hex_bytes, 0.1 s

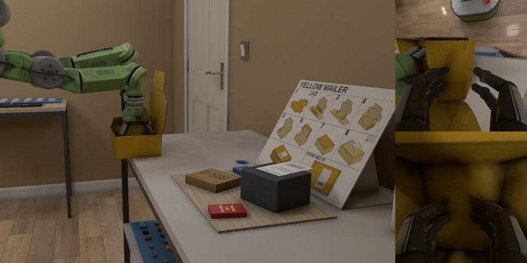R -216 326 1440, 1 100 1, -96 1 -28, 43, tips 18 -31 147, 18 28 146, -18 27 146, -18 -29 147. L -256 238 1567, 9 94 -33, -26 34 90, 44, tips 19 30 147, 18 -30 147, -18 -34 147, -18 29 146. Base. Camera 1123, 0 18 98, 100 0 0

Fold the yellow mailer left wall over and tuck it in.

800800800800800800A8F8008008008008008008008008008008008008067FE83C800800800A5A800800800800800800800800800800800800800800800
